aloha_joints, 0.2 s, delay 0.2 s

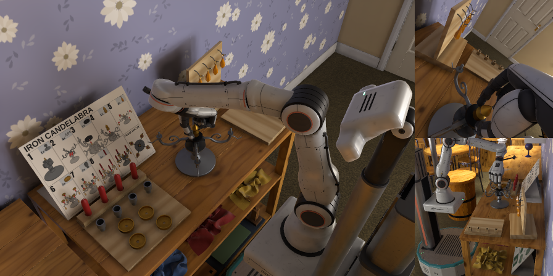R joints -16 11 98 -68 106 83, 557 0 175, -1 -1 -100, -8 -100 1, 15, tips 13 41 177, 30 91 178, 9 63 99, -14 58 88, -30 58 79. Torso joints 381. Base. Camera -103 727 1154, 44 -53 -72, -76 -65 1
[-0.274, 0.195, 1.707, -1.191, 1.842, 1.455, 0.11, 0.013, 0.041, 0.177, 0.030, 0.091, 0.178, 0.009, 0.063, 0.099, -0.014, 0.058, 0.088, -0.030, 0.058, 0.079, 0.381, 0.000, 0.000, 0.000]

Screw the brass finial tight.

[-0.274, 0.194, 1.708, -1.191, 1.842, 1.455, 0.00, 0.007, 0.056, 0.176, 0.037, 0.076, 0.176, 0.009, 0.063, 0.098, -0.014, 0.058, 0.088, -0.030, 0.058, 0.078, 0.381, 0.000, 0.000, 0.000]
